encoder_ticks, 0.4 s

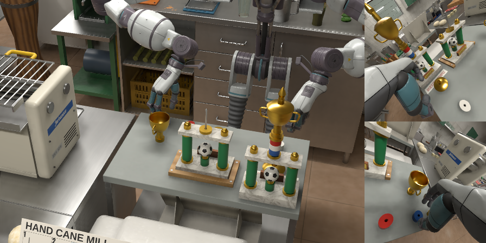R joints 75 70 -90 138 30 -92 108, 482 -300 72, 0 -1 -100, 82 -57 1, 46, tips 21 25 153, 34 91 155, 9 91 155. L joints 67 64 -62 125 54 -67 41, 595 216 164, 0 -1 -100, -94 34 0, 28, tips 24 -24 133, 25 -92 135, 9 -54 93. Torso joints 552. Base. Camera 2157 236 1273, -78 -22 -58, -27 96 0
2905,2839,1019,3620,2388,1000,3273,46,21,25,153,34,91,155,9,91,155,2813,2774,1346,3475,2661,1284,2518,28,24,-24,133,25,-92,135,9,-54,93,552,0,0,2048

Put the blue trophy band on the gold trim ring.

2905,2838,1019,3619,2388,1000,3272,46,22,25,153,34,90,155,9,91,155,2778,2855,1330,3477,2672,1369,2480,29,24,-24,133,25,-92,135,9,-54,92,552,0,0,2048
